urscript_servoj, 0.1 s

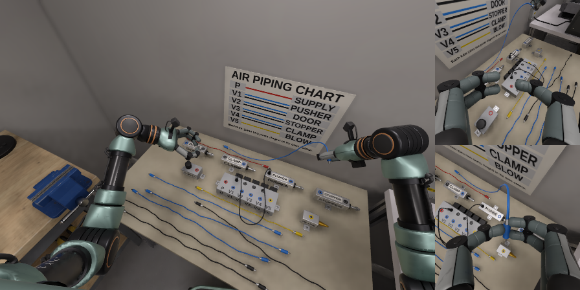R joints 16 31 114 38 -95 90, 556 -324 266, 49 12 -86, 25 -97 1, 4, tips 0 -12 129, 12 9 131, -12 9 131. L joints 20 13 95 69 -89 30, 559 114 266, 23 -83 -50, -96 -26 0, 22, tips 0 20 129, 12 -19 131, -12 -19 131. Torso joints 810. Base. Camera 132 7 770, 66 7 -75, 10 -100 0
servoj([0.2775, 0.5476, 1.9894, 0.6546, -1.6653, 1.5731]) # right
rq_move(247) # right
set_thumb([0.000, -0.012, 0.129]) # right
set_index([0.012, 0.009, 0.131]) # right
set_middle([-0.012, 0.009, 0.131]) # right
servoj([0.3521, 0.2250, 1.6626, 1.2119, -1.5620, 0.5209]) # left
rq_move(211) # left
set_thumb([0.000, 0.020, 0.129]) # left
set_index([0.012, -0.019, 0.131]) # left
set_middle([-0.012, -0.019, 0.131]) # left
set_torso([0.810])
set_base([0.000, 0.000, 0.0000])

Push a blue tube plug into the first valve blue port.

servoj([0.2768, 0.5420, 2.0014, 0.6474, -1.6743, 1.5769]) # right
rq_move(255) # right
set_thumb([0.000, -0.001, 0.122]) # right
set_index([0.012, -0.001, 0.125]) # right
set_middle([-0.012, -0.003, 0.124]) # right
servoj([0.3470, 0.2350, 1.6681, 1.2240, -1.5586, 0.5217]) # left
set_middle([-0.012, -0.018, 0.131]) # left
set_base([-0.004, 0.009, -0.0093])
